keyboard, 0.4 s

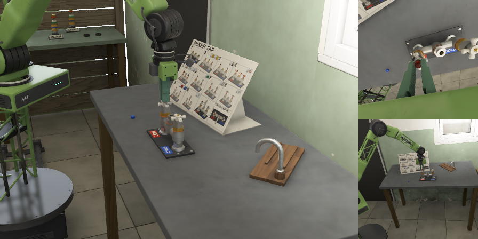R -45 501 1287, 0 100 0, 35 0 -94, 14. Base. Camera 616, 0 40 92, 100 0 0

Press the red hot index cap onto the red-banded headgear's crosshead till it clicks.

> a1 f13 x7
